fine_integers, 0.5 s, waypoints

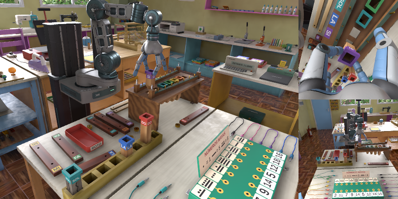R 451 134 304, 0 0 -100, 97 -23 0, 44, tips 0 -31 157, 97 0 156, 0 32 157, -98 0 156. Base. Camera 1121 -672 642, -58 69 -44, 75 66 5
45077,13352,30401,24636,19460,-15,4352,0,-3062,15705,9725,0,15570,0,3189,15728,-9774,0,15593,0,0,0

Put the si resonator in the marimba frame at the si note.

45152,13288,26103,24549,19579,-10,2857,0,-2113,15390,9815,0,15556,0,1605,15137,-9741,0,15608,2,0,0
